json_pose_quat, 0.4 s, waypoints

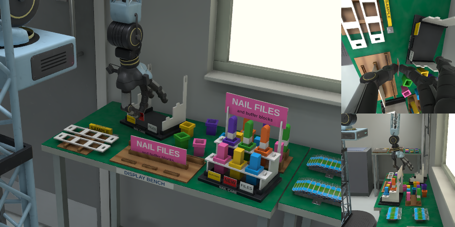R 547 -39 902, 22 -2 -98, 97 -10 22, 0, tips 0 -11 176, 30 102 173, 0 10 178, -30 101 174. Camera -755 -957 1605, 78 48 -41, 53 -85 2
{"arm": {"position": [0.547, -0.039, 0.902], "rotation": [0.082, 0.737, 0.667, 0.073], "gripper": 0.000, "thumb": [0.000, -0.011, 0.176], "index": [0.030, 0.102, 0.173], "middle": [0.000, 0.010, 0.178], "ring": [-0.030, 0.101, 0.174]}}

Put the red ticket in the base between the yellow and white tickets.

{"arm": {"position": [0.619, 0.003, 0.870], "rotation": [0.087, 0.761, 0.640, 0.070], "thumb": [0.000, -0.006, 0.174], "index": [0.030, 0.100, 0.174], "middle": [0.000, 0.003, 0.175], "ring": [-0.030, 0.101, 0.173]}}
